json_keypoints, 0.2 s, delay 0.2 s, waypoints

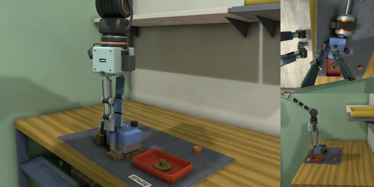R 465 162 101, 0 -1 -100, 94 33 0, 27. Base. Camera 95 -313 288, 68 71 -19, 72 -69 3
{"arm": {"points": [464.7, 163.3, 221.4, 442.3, 154.4, 101.5, 487.0, 169.9, 101.3]}, "base": [0.0, 0.0, 0.000]}

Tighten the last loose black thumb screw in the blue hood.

{"arm": {"points": [464.6, 162.4, 223.2, 448.3, 144.8, 103.3, 480.4, 179.6, 103.2]}, "base": [0.2, 0.1, 0.000]}
